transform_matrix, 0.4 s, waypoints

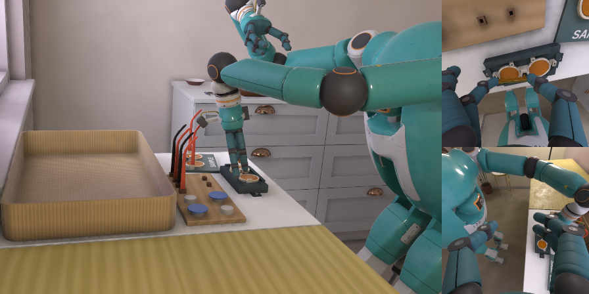R 401 -150 334, -24 87 -44, 97 24 -5, 59, tips 0 -39 145, 12 38 146, -12 38 146. L 519 2 66, -26 -5 -97, -19 -98 10, 74, tips 0 27 145, 12 -91 136, -12 -36 147. Base. Camera 857 1116 432, -24 -93 -28, -97 23 7
right matrix: -0.065 0.969 -0.240 0.401 0.438 0.244 0.865 -0.150 0.897 -0.049 -0.440 0.334; gripper: 0.059; thumb: 0.000 -0.039 0.145; index: 0.012 0.038 0.146; middle: -0.012 0.038 0.146
left matrix: 0.948 -0.189 -0.256 0.519 -0.207 -0.977 -0.046 0.002 -0.241 0.096 -0.966 0.066; gripper: 0.074; thumb: 0.000 0.027 0.145; index: 0.012 -0.091 0.136; middle: -0.012 -0.036 0.147
base: 0.000 0.000 0.000

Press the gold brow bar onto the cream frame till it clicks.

right matrix: -0.065 0.969 -0.239 0.401 0.438 0.243 0.865 -0.150 0.897 -0.049 -0.440 0.334; gripper: 0.060; thumb: 0.000 -0.039 0.146; index: 0.012 0.038 0.147; middle: -0.012 0.038 0.147
left matrix: 0.902 -0.102 -0.419 0.521 -0.115 -0.993 -0.006 -0.020 -0.416 0.054 -0.908 0.055; gripper: 0.059; thumb: 0.000 0.021 0.143; middle: -0.012 -0.027 0.146
